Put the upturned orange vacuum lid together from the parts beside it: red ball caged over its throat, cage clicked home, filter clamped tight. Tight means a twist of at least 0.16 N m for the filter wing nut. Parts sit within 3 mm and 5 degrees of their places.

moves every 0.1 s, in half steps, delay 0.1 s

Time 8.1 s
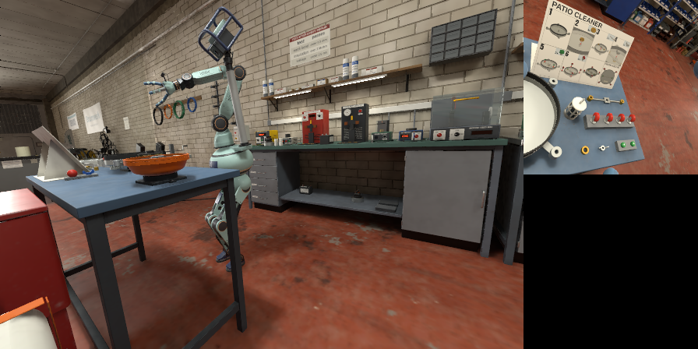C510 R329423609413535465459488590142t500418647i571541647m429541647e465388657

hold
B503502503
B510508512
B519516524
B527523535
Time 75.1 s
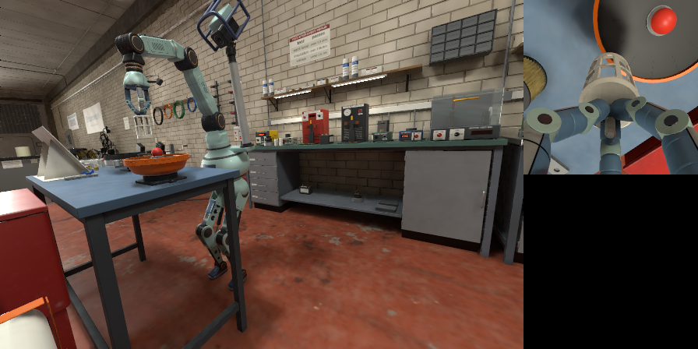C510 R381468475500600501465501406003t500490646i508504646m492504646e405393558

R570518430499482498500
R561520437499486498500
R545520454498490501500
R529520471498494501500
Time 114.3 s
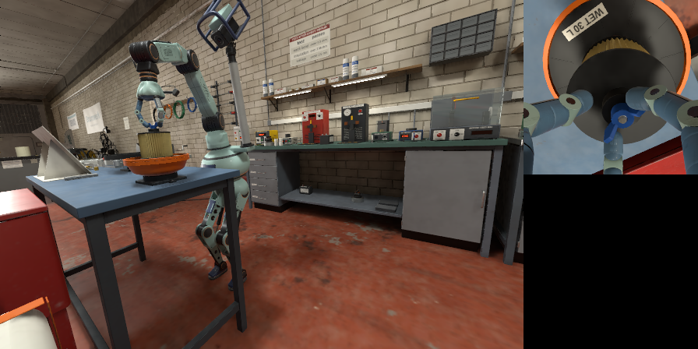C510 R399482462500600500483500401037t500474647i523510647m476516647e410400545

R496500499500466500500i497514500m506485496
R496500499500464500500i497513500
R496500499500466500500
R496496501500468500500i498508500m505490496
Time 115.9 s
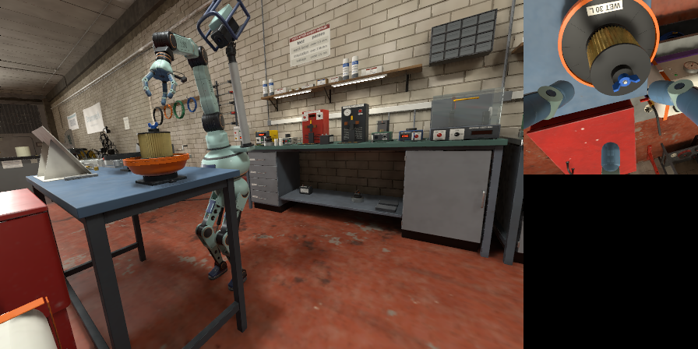C510 R401454479494594467523470408070t500457647i538522647m463521646e415382583

hold
hold
hold
hold
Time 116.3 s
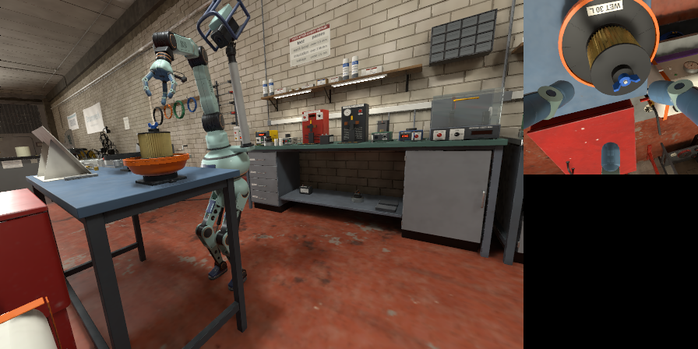C510 R401454479494594468523470408070t500457647i537522647m463521646e415382584

hold
hold
hold
hold
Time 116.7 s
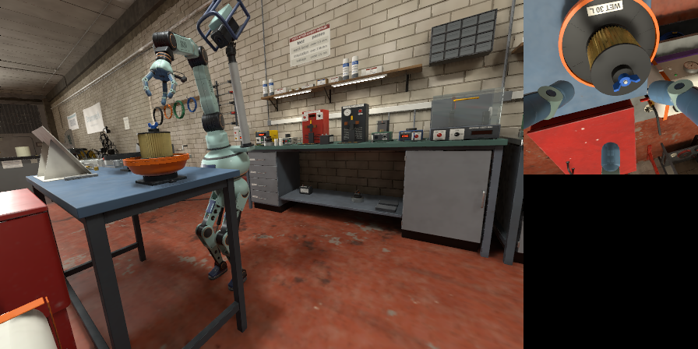C510 R401454479494594468523470407070t500457647i537522647m463521646e415382584

hold
hold
hold
hold
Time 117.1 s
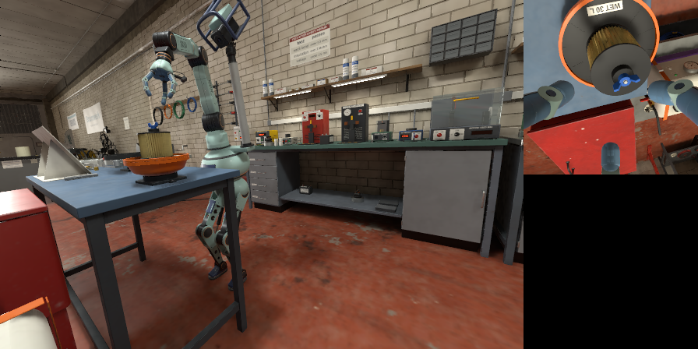C510 R401454479494594468523470407070t500457647i537522647m463521646e415382584

done
